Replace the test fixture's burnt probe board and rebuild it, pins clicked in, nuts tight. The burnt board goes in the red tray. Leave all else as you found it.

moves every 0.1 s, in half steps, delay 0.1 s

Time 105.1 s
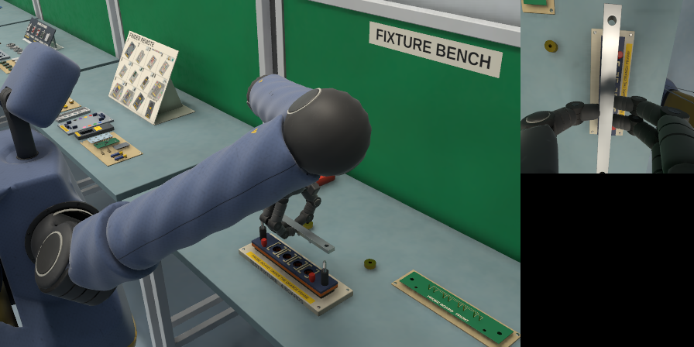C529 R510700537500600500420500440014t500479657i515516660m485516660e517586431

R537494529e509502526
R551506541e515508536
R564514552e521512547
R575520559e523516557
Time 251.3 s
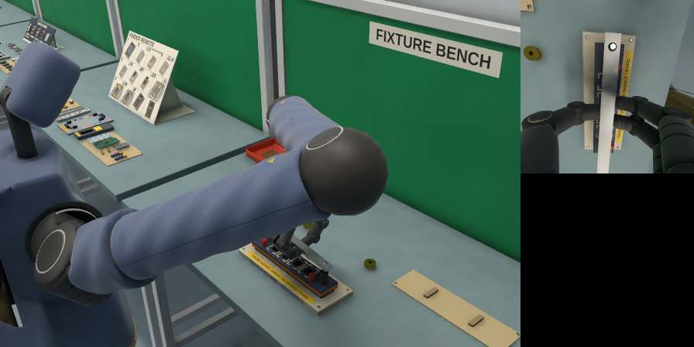C529 R513710530493600501420495440014t500481658i515518660m485518659e522598424

R496472501
R498470501
R498472501
R497478500
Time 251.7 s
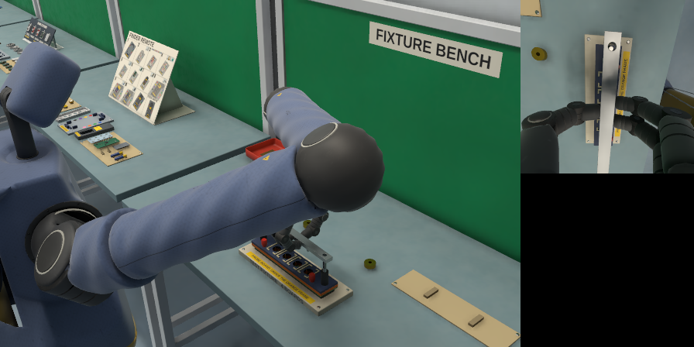C529 R513705530493600501420495440014t500481658i515518660m485518659e521596423

R497486500
hold
hold
hold
R496506501
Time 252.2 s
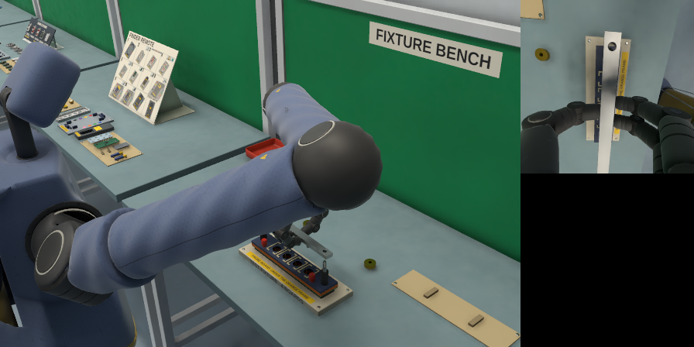C529 R513703530493600501420495440014t500481658i515518660m485518659e520595422

R496512501
R498508501e502504499
R498500501
hold
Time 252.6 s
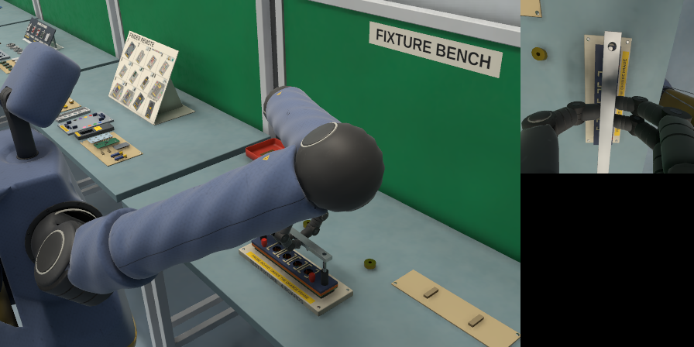C529 R513705530493600501420495440014t500481658i515518660m485518659e520595423

hold
hold
R497500500496498498500
R496504501495498496500
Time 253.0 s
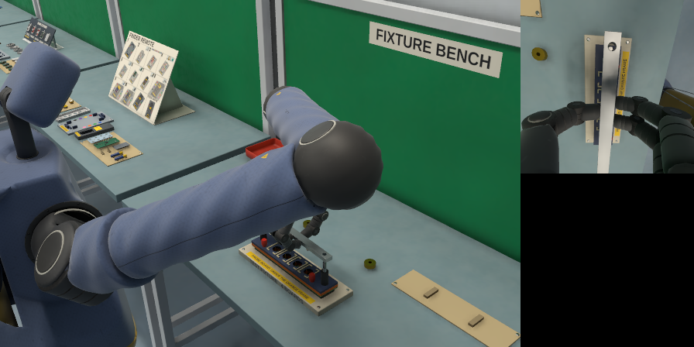C529 R513705530493600501420495440014t500481658i515518660m485518659e520594424

R496506501496498495500
R497506500
R497506500500500500500
R498508501
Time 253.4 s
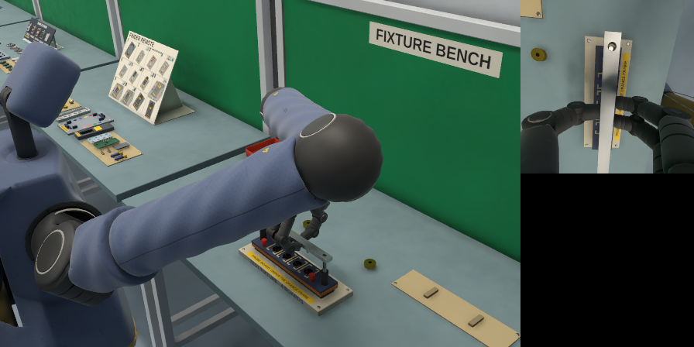C529 R513707530495600498421495439014t500481658i515518660m485518659e521594426

R498508501
R498506501
R496506501
R496508501
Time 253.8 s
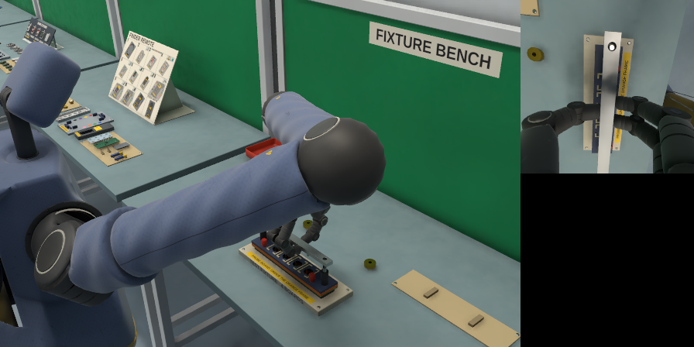C529 R513709530495600498420495440014t500481658i515518660m485518659e522595426

R498508501
R498508501
R497506500
R497506500
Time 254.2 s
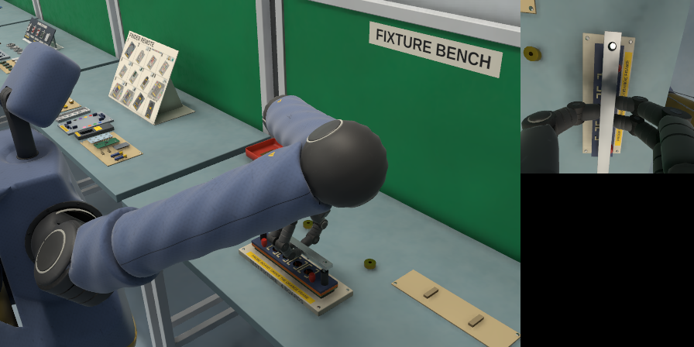C529 R513712530495600498420495440014t500481658i515518660m485518659e523597427

R497508502
R497508502
R497508500
R497506500
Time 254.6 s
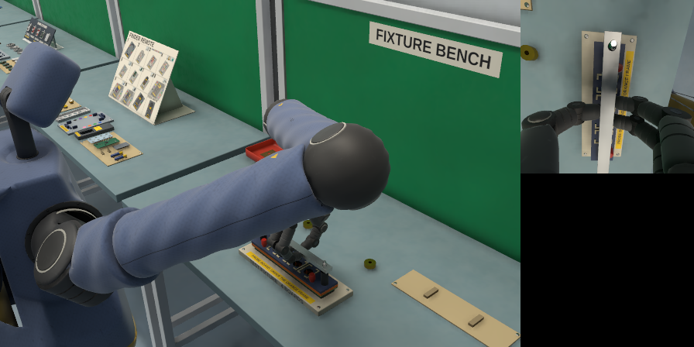C529 R513714530495600498420495440014t500481658i515518660m485518659e524598427

hold
hold
hold
R497498500t500505498i500495498m500495497
Rt500500499i500499500m500499500
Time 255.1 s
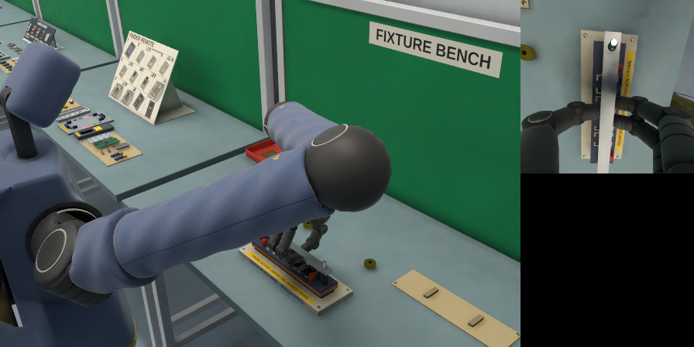C529 R513715530495600498420495440014t500481658i515518660m485518659e524599427

Rt500498500i500501500m500501500
Rt500498500i500503500m500503500
Rt500497500i500504500m500504500
Rt500495501i500506500m500506500
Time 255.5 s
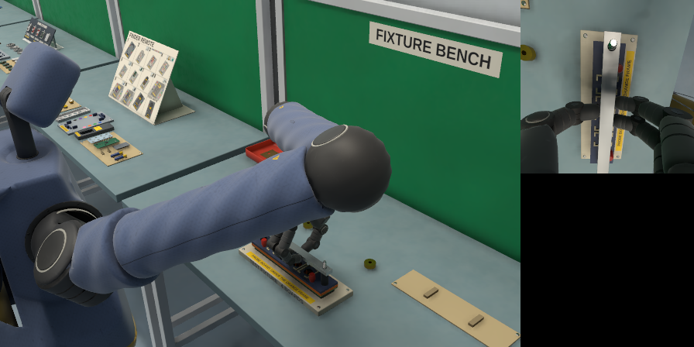C529 R513715530495600498420495440019t500478658i515520660m485520659e524599427

hold
hold
hold
Rt500499500
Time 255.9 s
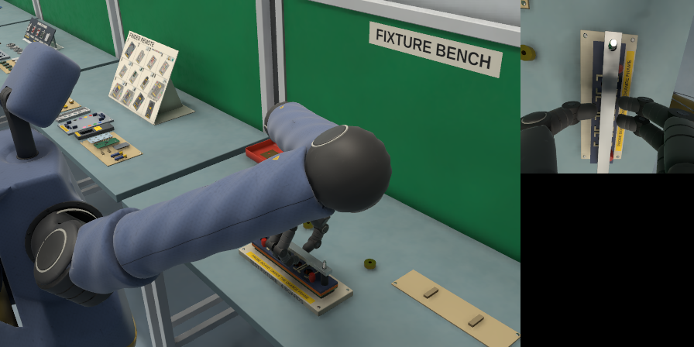C529 R513715530495600498420495440029t500474659i515525660m485525660e524599427

R497492502e496494498
R497480502
R498464501500498500500
R497448500500494500500
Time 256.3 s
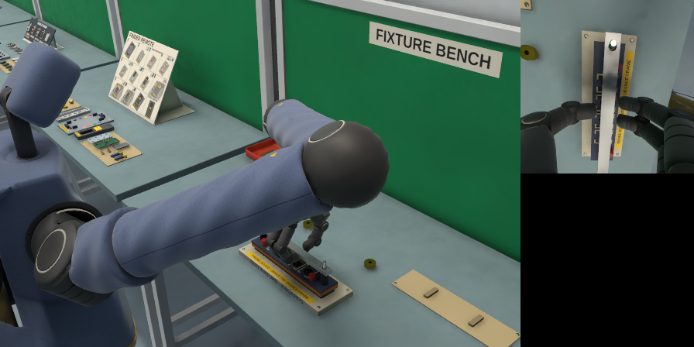C529 R513713530495600498421495439030t500473659i515525660m485525660e523597427

R498444504500482500500
R498448511502468499500e482472503
R501458522502456499500
R503470530502450499500
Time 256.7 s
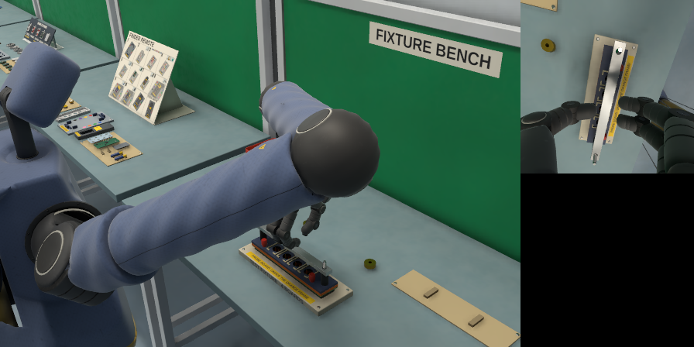C529 R513702531496600499432496427030t500473659i515525660m485525660e520592426

R504482542502448499500
R504492552503446500500e503484548
R508498567503444500500
R511502587502440499500
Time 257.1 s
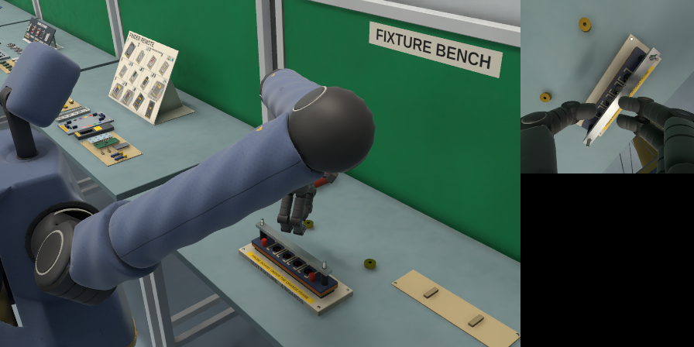C529 R515699541496600499466497406030t500473659i515525660m485525660e519587435

R513506600502438499500
R514508605504438499500e508492597
R512508599504438499500e502492589
R511506587503438498500e500494583
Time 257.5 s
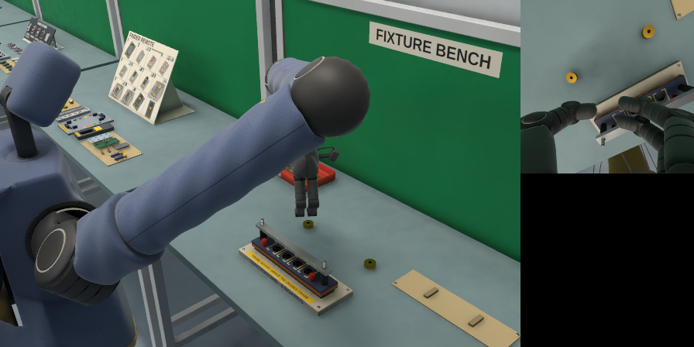C529 R519701565497600498518499402030t500473659i515525660m485525660e521583461

R508508574503438498500e499496568
R506510558504438499500e498498554
R505518546504438499500e500502543
R505524539503440498500e502504539
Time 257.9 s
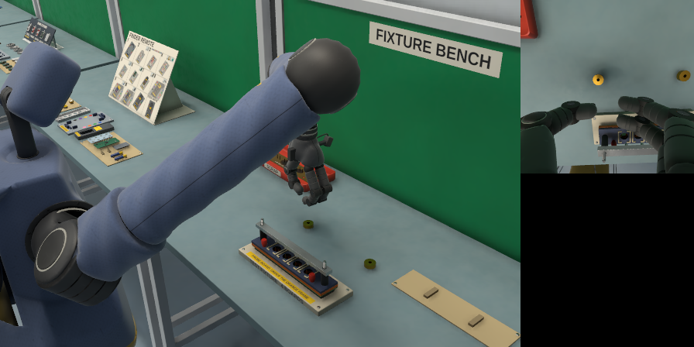C529 R521704578498600498560500420030t500473659i515525660m485525660e520582475

R503532533503442498500e504508535
R501538527503444498500e504512532
R500544517502446499500e508516527
R500548510502448499500e510518523
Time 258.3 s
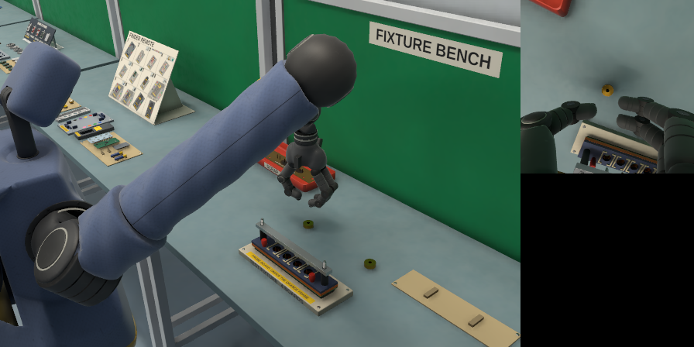C529 R522713584499600499588500453030t500473659i515525660m485525660e520583483

R499546506502452499500e509516516
R497536502502454499500
R496520501502466499500
hold
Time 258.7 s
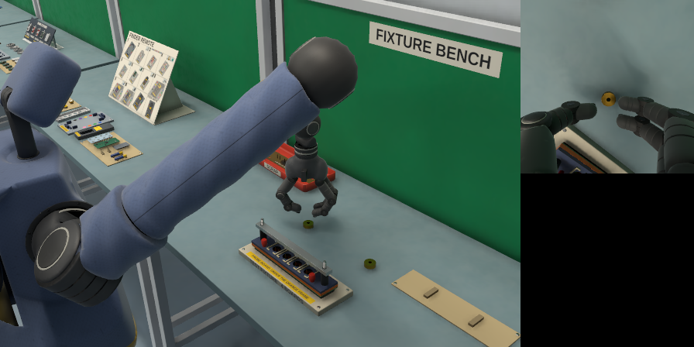C529 R522721585500600500599500483030t500473659i515525660m485525660e521585486

hold
R498496501500500500500
hold
hold
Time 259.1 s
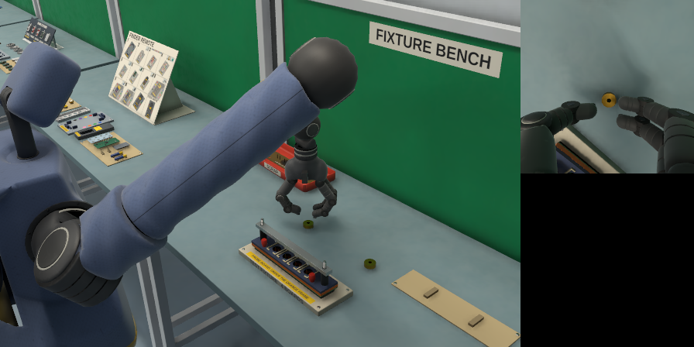C529 R522721585500600500599500485030t500473659i515525660m485525660e521585486

R499510498
R500522497
R500536500
R498542501
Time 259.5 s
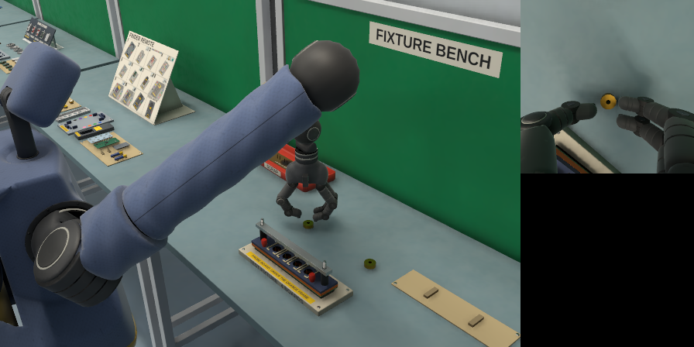C529 R522725584500600500599500485030t500473659i515525660m485525660e522587486

R498540501
R497528500
R496514501
hold
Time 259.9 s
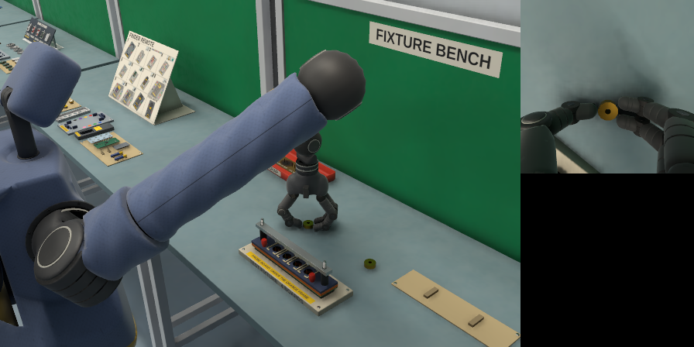C529 R522733584499600500599500485030t500473658i515525660m485525660e525592489

hold
Rt500504500i500496500m500496500
Rt500505500i500490500m500490500
Ri500496500m500496500
Rt500503500i500496500m500496500
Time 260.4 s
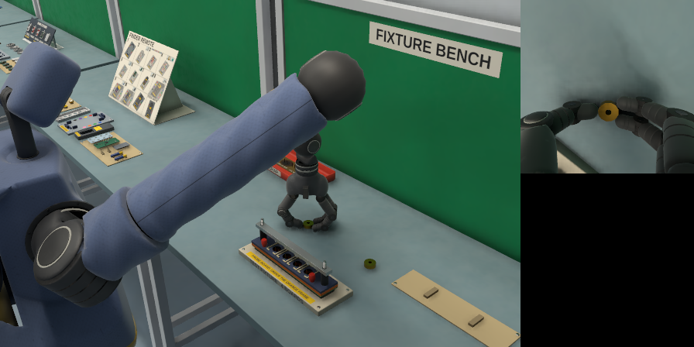C529 R522733585500600500599500485021t500477658i515520660m485520660e525592489

Rt500499500i500499500m500501500
Rt500501499i500498499m500498499
Rt500503497i500496498m500496498
Rt500505497
R497498500t500505498i500495499m500496499
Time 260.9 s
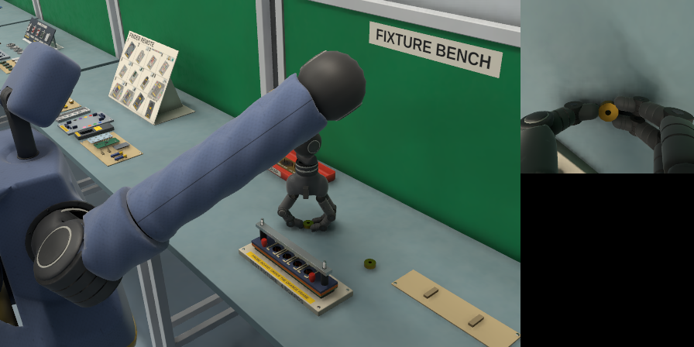C529 R522733585500600500599500485019t500477657i515519659m485518659e525592489

hold
Ri500495499m500496499
Rt500505499i500494499
R498496501i500494498m500496499
R498494501
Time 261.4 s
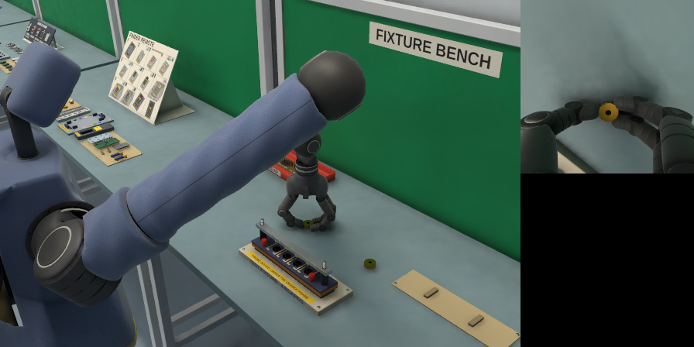C529 R522733584500600500599500485018t500478658i515518660m485517659e525592489

R498490501
R497482500
R497470500e492484493
R496454501500496500500e486474491
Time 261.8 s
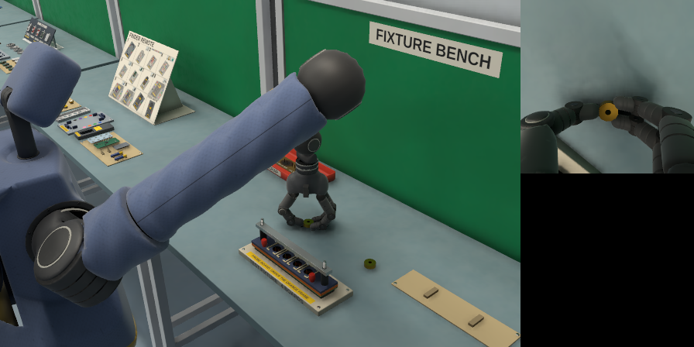C529 R522730584500600500599500485017t500478658i515518660m485517660e524590488

R494442499500494500500e482470486
R493436498500492500500
R491434494500488500500
R488438491500486500500
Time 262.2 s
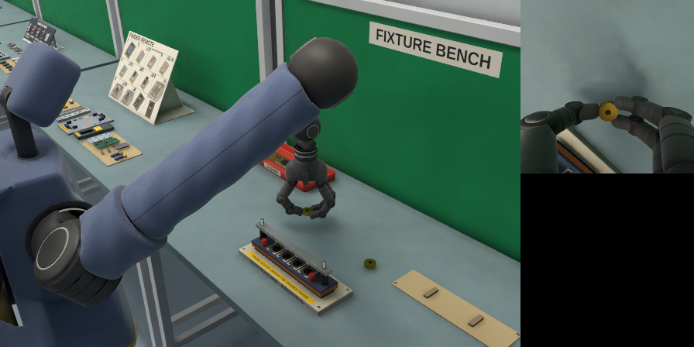C529 R521718584500600500599500490017t500478658i515518660m485517660e519582483

R484444489498486501500
R480452487498484501500
R477456483500484500500
R473464478500484500500
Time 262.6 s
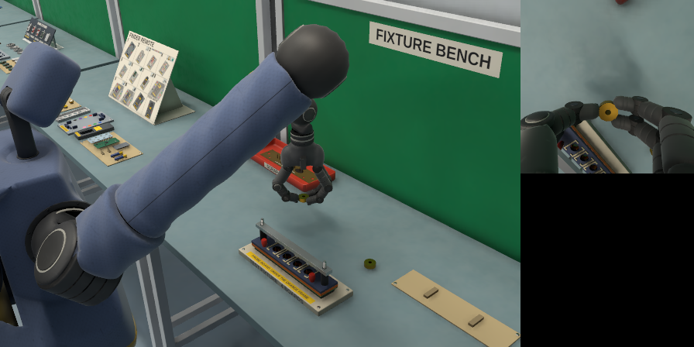C529 R518707581499600500600501501017t500478658i515518660m485517660e515576478

R469470476499484498500e482476479
R465476474497484500500e484478479
R461480472498484501500e488484474
R455488467500484500500
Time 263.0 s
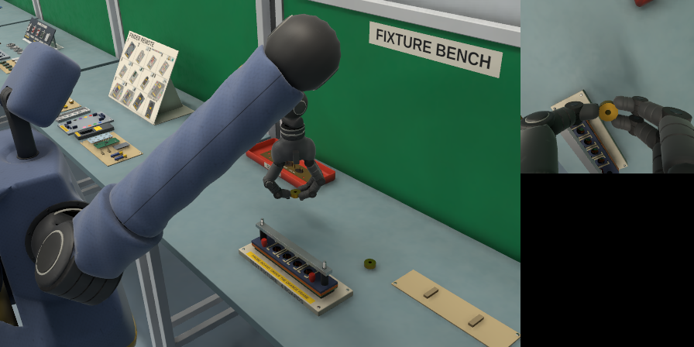C529 R512702576500600500599500513017t500478658i515518660m485517660e511571473

R449494459500484500500
R437496450498484501500
R431498445498484501500e492492456
R438498451498484501500e491492462
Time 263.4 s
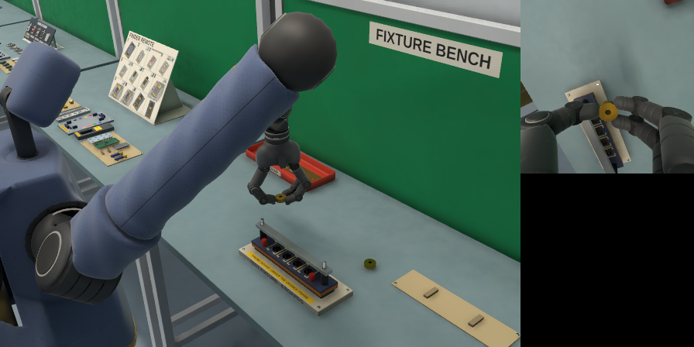C529 R500701566500600500597500525017t500478658i515518660m485517660e509569464

R454502462498486501500e497498472
R472512479498488501500e506504488
R486516491498490501500e510508497
R493510498e509508498
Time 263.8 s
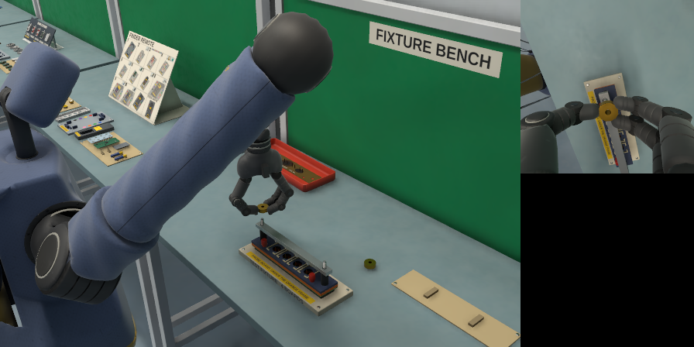C529 R492702559500600500594500534017t500478658i515518660m485517660e508568461

R496502498500498500500e505506496
Re504504495
hold
R497498502
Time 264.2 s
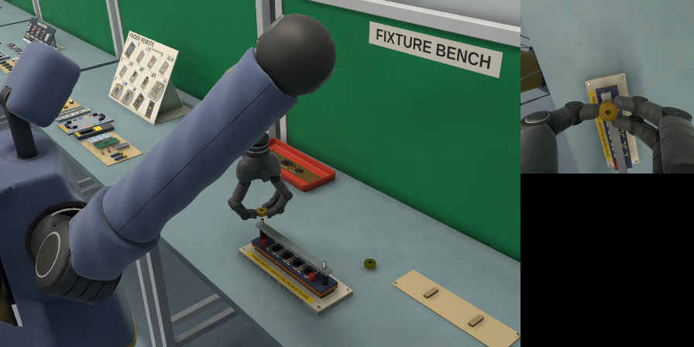C529 R491704558500600500593500537017t500478658i515518660m485517660e509569461

R497500502
R497504500
R497504500
R497504500
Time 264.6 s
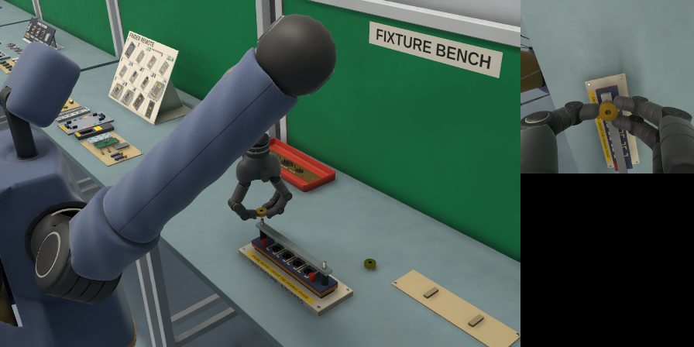C529 R491704559500600500593500537017t500478658i515518660m485517660e509569461

R497506500
R497508500
R497506502
R497506502
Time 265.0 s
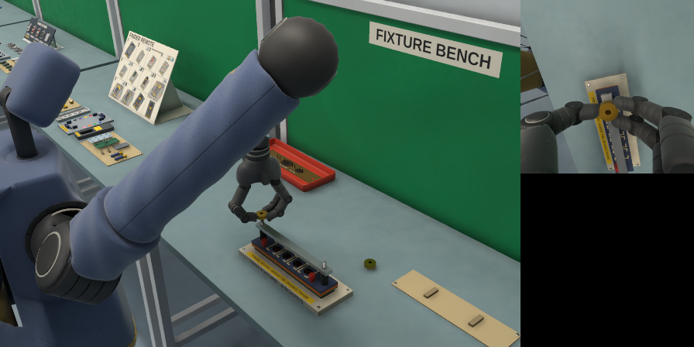C529 R491706558500600500593500537017t500478658i515518660m485517660e510570462

R498506501
R497508500
R497508500
R496508501
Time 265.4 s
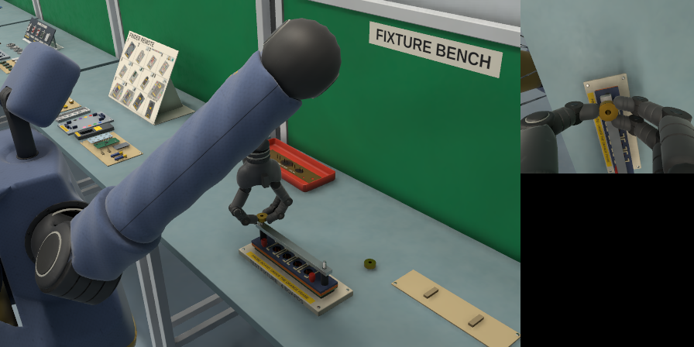C529 R491708558500600500593500537017t500478658i515518660m485517660e512571463

hold
hold
hold
hold
hold
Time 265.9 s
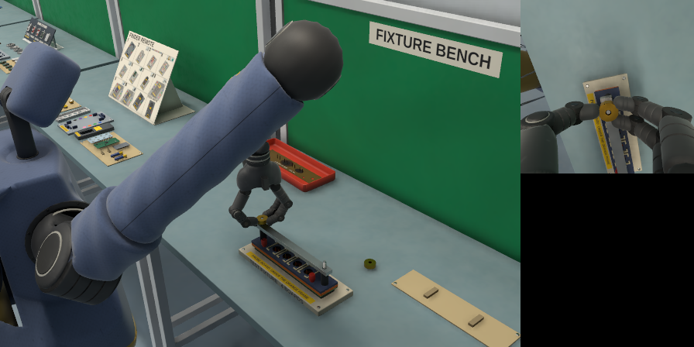C529 R491709558500600500593500537017t500478658i515518660m485517660e512572463

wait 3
R497496502500524500500t500506498i500493497m500495498
R497498502500552500500
R497498502500576500500t500506497e512512496
R497498502500590500500
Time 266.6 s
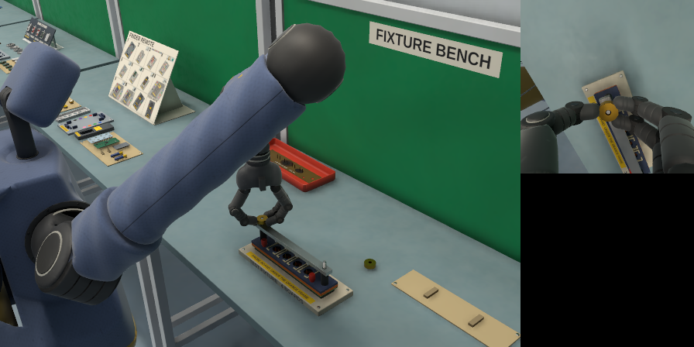C529 R491709558499600500600501504017t500478658i515518660m485517660e513573463

R497498502500596500500e510512497
R498498501500596500500
R498498501500594500500
R498498501500594500500e509514496
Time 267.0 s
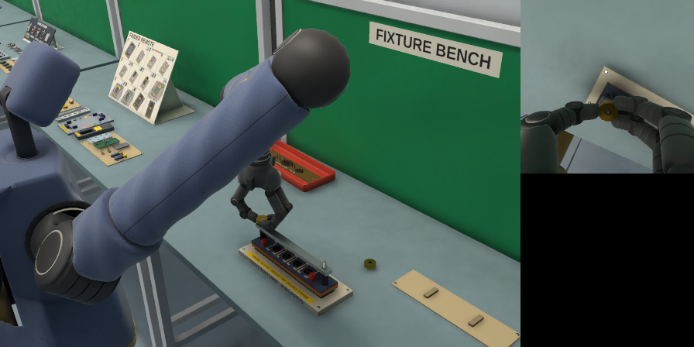C529 R491709559499600500578501438017t500478658i515518660m485517660e516576462

R498498501499596498500
R498498501499596498500e509512498
R500498503500596500500
R498498501500596500500e511512494
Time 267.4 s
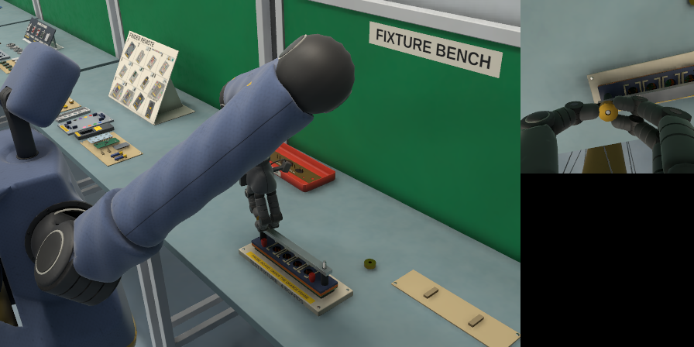C529 R491709559500600500518500402017t500478658i515518660m485517660e517578462

R500498500500596500500
R498498501500594500500e509512496
R500498500500594500500
R500498500500596500500e509512496
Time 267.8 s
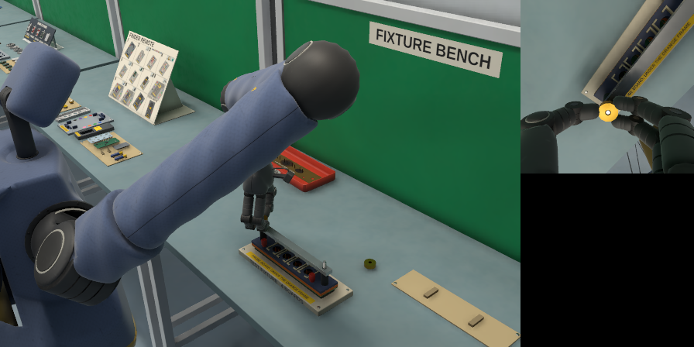C529 R492709559499600500458500409017t500478658i515518660m485517660e518579462

R499498498500596500500
R499498498498596501500e509512496
R499498498498596501500
R497498500499596498500e508512497
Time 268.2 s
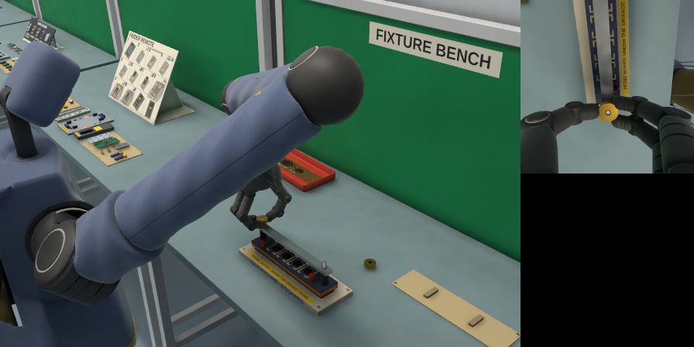C529 R492710559499600500405499468017t500478658i515518660m485517660e520582461

R497498500500596500500
R496498498500594500500e510512493
R498498497500596500500
R496498498500596500500e506510495
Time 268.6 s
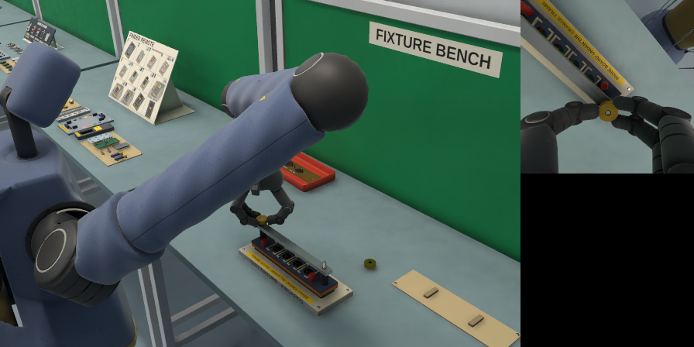C529 R492710559500600500407500538017t500478658i515518660m485517660e522584461

R496498498500596500500
R496498498498594501500
R494498499498596501500e508512497
R494498499500596500500
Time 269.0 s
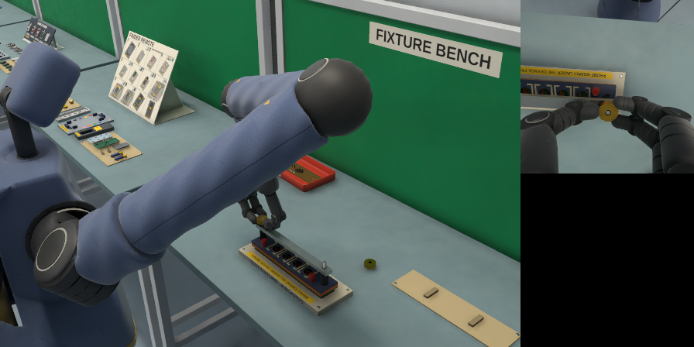C529 R492710558499600500447499585017t500478658i515518660m485517660e523586460

R494498499499596498500e508510497
R494498499500594500500
R496498501500594500500e508510497
R496498501500592500500
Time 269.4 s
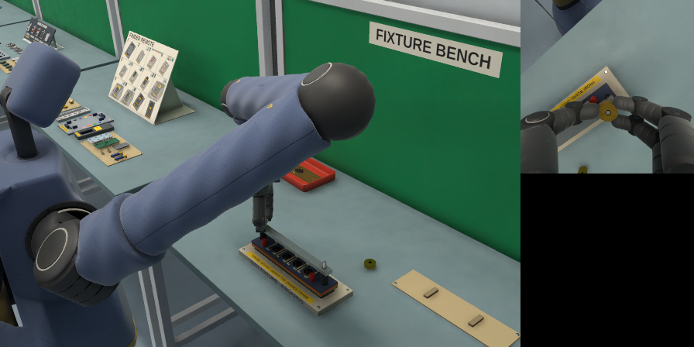C529 R492710558499600500524500597017t500478658i515518660m485517660e524588460

R494498502500580500500
R496498501500562500500e505508496
R496498501500534500500
hold
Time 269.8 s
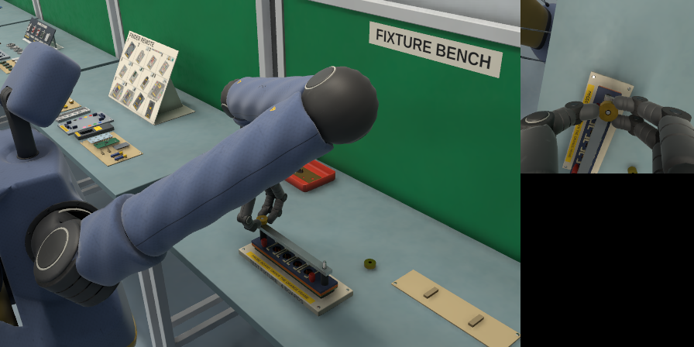C529 R492710558499600500564500577017t500478658i515518660m485517660e525589460

hold
hold
R496498501500496500500t500503499i500497499m500497499
R496498501500492500500t500499500i500500501m500500501
R496498501500488500500t500498500i500502500m500502500
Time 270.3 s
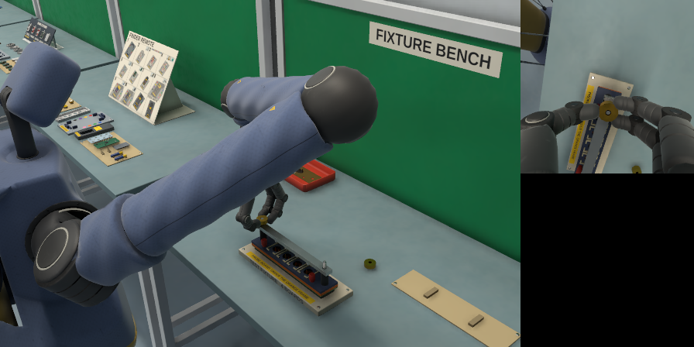C529 R491710558499600500565500576017t500478658i515518660m485517660e525589460

R496498501499480498500t500497500i500503500m500503500
R497496500499462498500t500496499i500504499m500504499
R497496500500444500500t500497500m500503500e496496495
R498496501500426500500t500499500m500502500
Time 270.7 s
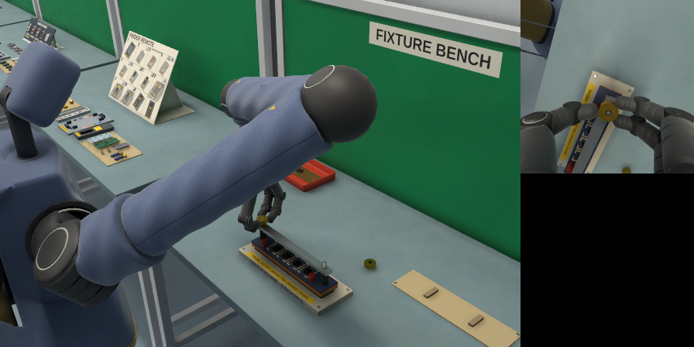C529 R491709558500600500547500588025t500474658i515522660m485521660e525588460

R498496501500410500500m500502500e495494496
R498498501500404500500t500501500i500501500m500502500
R498498501500404500500e496494495
R498498501500404500500
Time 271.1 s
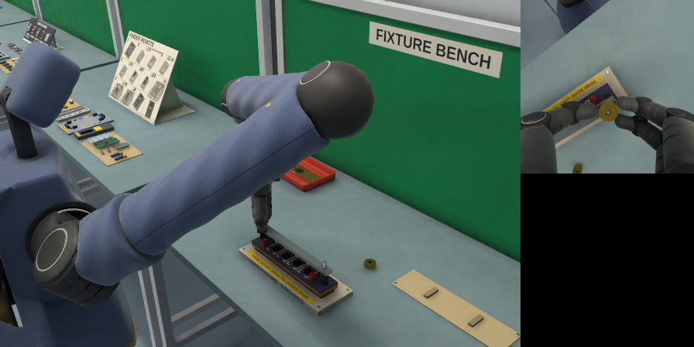C529 R492709558499600500491500600027t500474658i515523660m485523660e524587460

R498496501500404500500e496492498
R498498501502404499500
R498498501502404499500e496494498
R498498501500404500500
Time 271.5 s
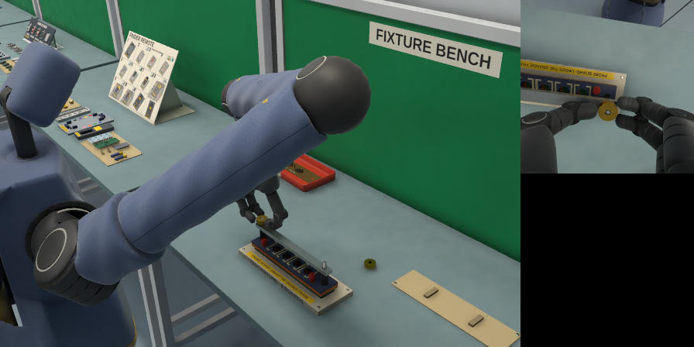C529 R492709558499600500422499562027t500474658i515524660m485524660e522585460

R498496501500404500500e493492500
R497498502500402500500
R497498502502404499500e493492500
R498498501502404499500
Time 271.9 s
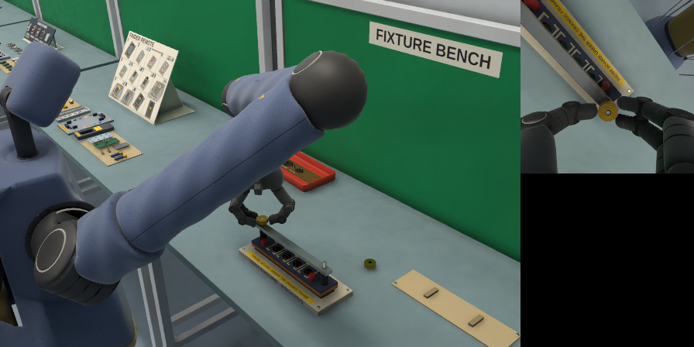C529 R492709559499600500400499495027t500474658i515524660m485524660e521582461

R498496501500404500500
R497498502500404500500e494494502
R497498502500404500500
R496498501502404499500e493492500
